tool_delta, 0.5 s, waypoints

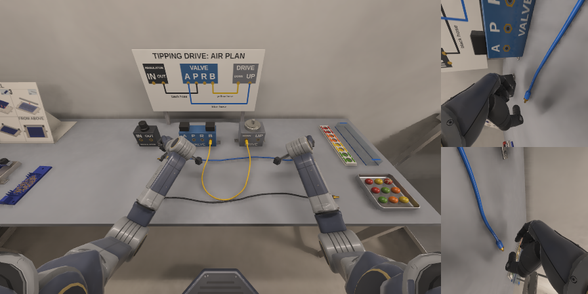R 406 544 480, 72 69 -1, -1 2 100, 14, tips 17 26 106, 17 68 108, 6 44 74, -10 40 66, -22 39 59. L -268 543 478, -72 69 -2, 1 -2 -100, 14, tips 17 -26 106, 17 -68 107, 6 -43 74, -10 -40 66, -22 -39 59. Base. Head 0 46. Camera 587, 0 72 70, 100 0 0

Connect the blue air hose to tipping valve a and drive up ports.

R519500521t500500501i500500500m500500500r500500499l501500500 L516495524495501496500t501499501i500500500m500500500r500500500l501500500 E499500
